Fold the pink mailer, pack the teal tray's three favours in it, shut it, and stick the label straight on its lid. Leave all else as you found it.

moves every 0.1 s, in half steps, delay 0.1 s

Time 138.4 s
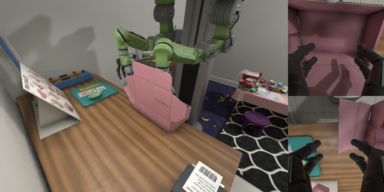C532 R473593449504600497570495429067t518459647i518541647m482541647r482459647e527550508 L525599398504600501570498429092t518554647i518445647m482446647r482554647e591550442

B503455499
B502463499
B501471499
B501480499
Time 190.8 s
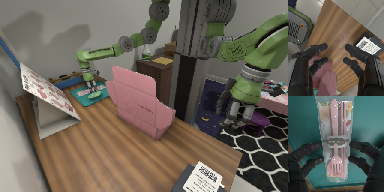C532 R402628471500600500563500422055t518464636i518536635m482536635r482464636e477548501 L573578335489599502477499403037t518526646i518473646m482473647r482526646e597536410

hold
R510502505
R510504505
R510506505
hold
R510508505t500506495i500495495m500495495r500505495
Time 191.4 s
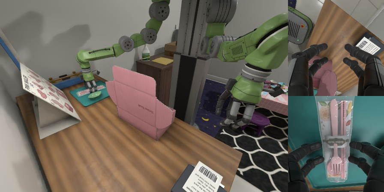C532 R402628471500600500563501422055t518464635i518536635m482536635r482464635e477548501 L574578335488599502477499403037t518526646i518473646m482473647r482526646e597536410

R510510505499500499500
Rt500504497i500498499m500498499r500502499
R511506506t500502502i500495501m500495501r500505501
R511506506i500493501m500494501
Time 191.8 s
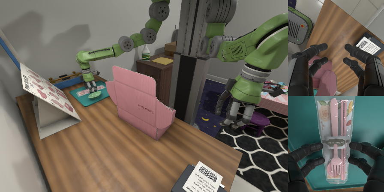C532 R402629471500600500563500423052t518467632i518534632m482534632r482466632e476548501 L573578335489599502477499403037t518526646i518473646m482473647r482526646e597536410

R513510507m500493500
Rr500505500
R511510506t500503500
Rm500495499
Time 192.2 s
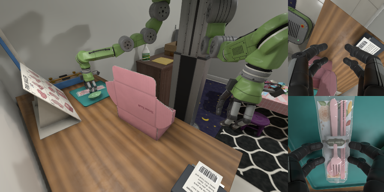C532 R402629471500600500563500423051t518466634i518533633m482533633r482467634e476548501 L574578335488599502477499403037t518526646i518473646m482473647r482526646e597536410

hold
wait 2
R508496506
R510490507
R510482507i500495499
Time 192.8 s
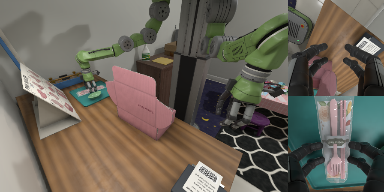C532 R402628471500600500563500422051t518466634i518533634m482533633r482467634e476548501 L573578335488599502477499403037t518526646i518473646m482473647r482526646e597536410

R511472506
R510450505
R510440505
R508458503
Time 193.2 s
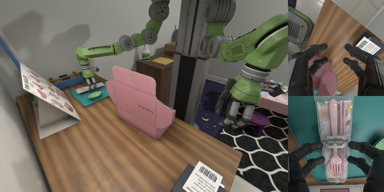C532 R402620471500600500563500423051t518466635i518533634m482533633r482467634e478547501 L573578335489599502477499403037t518526646i518473646m482473647r482526646e597536411

hold
Rt500504499
hold
R507500504 L503502506
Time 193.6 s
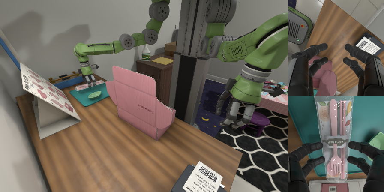C532 R402617471500600500563500422051t518466635i518533634m482533633r482467634e478545501 L573578335489599502477499403037t518526646i518473646m482473647r482526646e597536410

hold
R508500503
hold
R507500502
hold
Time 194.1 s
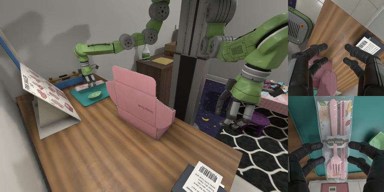C532 R402617471500600500563500422051t518466635i518533634m482533633r482467634e478545501 L573578335488599502477499403037t518526646i518473646m482473647r482526646e597536410

hold
hold
R514464500e478470480
R523430495
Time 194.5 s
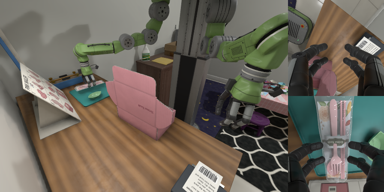C532 R403617471500600500563500422051t518466635i518533634m482533633r482467634e478545501 L573578335489599502477499403037t518526646i518473646m482473647r482526646e597536410

R537426484499506501500i500494499r500506499
R554446476500514500500t500505498i500493498m500494499r500507498
R557466471499518499500t500506498i500492498m500493499r500508498
R556486472499518499500i500491497m500491498r500509497
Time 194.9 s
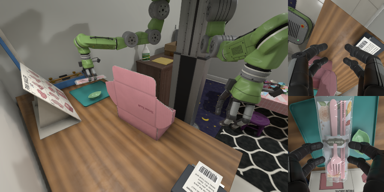C532 R410602466499600500558500419050t518467634i518533634m482533634r482467634e484541501 L573578335489599502477499403037t518526646i518473646m482473647r482526646e597536411

R555496473497518500500t500507498i500490497m500490498r500510497
R556498475497518500500i500489497m500489498r500511497
R556498475499518499500t500508497i500488496m500488497r500512496
R555498473499516499500t500509497i500487496m500487496r500513496
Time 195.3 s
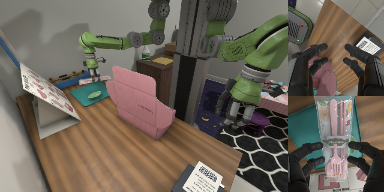C532 R420600459498600498547499412050t518467634i518533634m482533634r482467634e492542500 L573578335489599502477499403037t518526646i518473646m482473647r482526646e597536411

R555496473497516500500t500510497i500486495m500486496r500514495
R556498475497518500500
R555498473497518500500
R555498473499518499500
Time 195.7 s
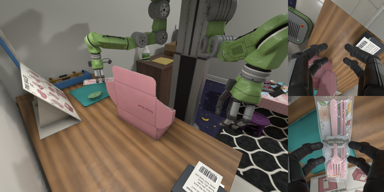C532 R431599452497600497535498406050t518467634i518533634m482533634r482467634e500542500 L573578335489599502477499403037t518526646i518473646m482473647r482526646e597536411

R554498476499518499500
R554498476497518500500
R553498475497518500500
R553498475497516500500
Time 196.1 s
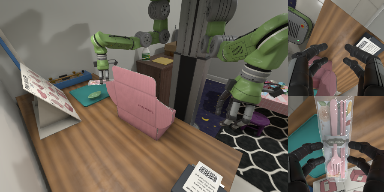C532 R443598444496600496520497402050t518467634i518533634m482533634r482467634e508541500 L573578335489599502477499403037t518526646i518473646m482473647r482526646e597536411

R554498476497516500500e497502473
R556498475497518500500e495508472
R555498473499518499500
R552498473499518499500
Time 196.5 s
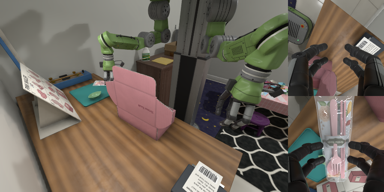C532 R452597438495600495509496400050t518467634i518533634m482533634r482467634e512542500 L573578335488599502477499403037t518526646i518473646m482473647r482526646e597536411

R552500473497516500500
R547502475496516498500
R532500487
hold
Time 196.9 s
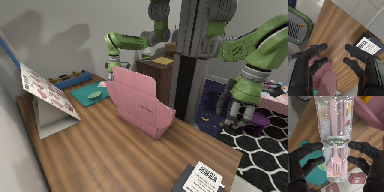C532 R462596431495600494497494400050t518467634i518533634m482533634r482467634e516541499 L574578335488599502477499403037t518526646i518473646m482473647r482526646e597536410

R504504507500500500500
R503504506
hold
R507502504
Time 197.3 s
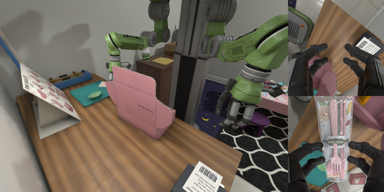C532 R462596431495600494496494400050t518467634i518533634m482533634r482467634e516541499 L573578335488599502477499403037t518526646i518473646m482473647r482526646e597536410

R523502492499508499500e483510467 Le487498471
R539502477499514499500
R549502470497516500500
R550502469497518500500
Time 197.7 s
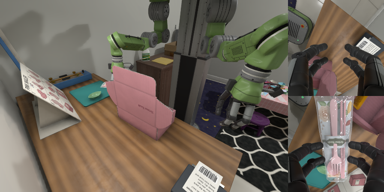C532 R467596427495600494490494401050t518467634i518533634m482533634r482467634e517542498 L573578335489599502477499403037t518526646i518473646m482473647r482526646e597536411

R550504469497518500500
R549502470497518500500
R549502470499516499500
R548502469497516497500
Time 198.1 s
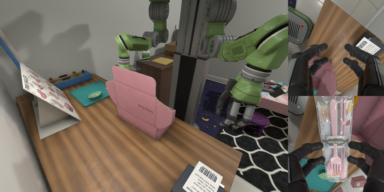C532 R477596419494600493477492403050t518467634i518533634m482533634r482467634e520541495 L574578335488599502477499403037t518526646i518473646m482473647r482526646e597536411

R548504469496518498500
R549502470497518500500
R549502470497516500500
R548502469496516498500
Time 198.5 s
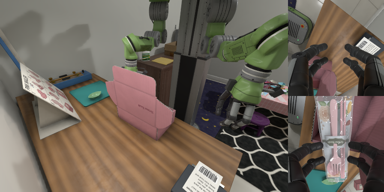C532 R487596410493600493464491407050t518467634i518533634m482533634r482467634e522540491 L573578335488599502477499403037t518526646i518473646m482473647r482526646e597536411

R548502469496518498500
R549502470499518499500
R549500470499516499500
R549504468497516500500
